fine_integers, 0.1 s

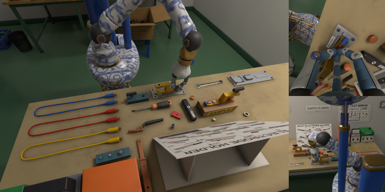R 361 341 45, 0 -9 -100, 100 3 0, 3, tips 0 -9 147, 8 5 146, -8 5 147. Base. Camera 812 68 583, -61 14 -78, 22 98 1
36106,34136,4493,21439,21989,-993,300,0,-928,14655,813,475,14640,-816,543,14682,0,0,0

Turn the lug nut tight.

36110,33967,5065,15753,26755,-752,379,0,-1060,14772,960,522,14757,-828,424,14753,12,6,3
